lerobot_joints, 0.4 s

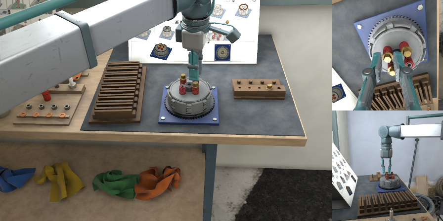R joints 40 90 178 178 0 -90 65, 678 -522 103, 0 -1 -100, -97 25 0, 20. Torso joints 640. Base. Camera -12 -528 581, 74 10 -66, 9 -99 -5
{"j1.pos": 39.6, "j2.pos": 90.2, "j3.pos": 178.2, "j4.pos": 178.2, "j5.pos": -0.3, "j6.pos": -90.1, "j7.pos": 64.9, "grip.pos": 21, "t1.pos": 640.4, "forward.pos": 0.0, "left.pos": 0.0, "turn_left.pos": 0.0}

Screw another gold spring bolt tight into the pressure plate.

{"j1.pos": 39.7, "j2.pos": 90.2, "j3.pos": 178.2, "j4.pos": 178.2, "j5.pos": -0.2, "j6.pos": -90.1, "j7.pos": 3.8, "grip.pos": 21, "t1.pos": 640.4, "forward.pos": -0.1, "left.pos": 0.0, "turn_left.pos": 0.0}
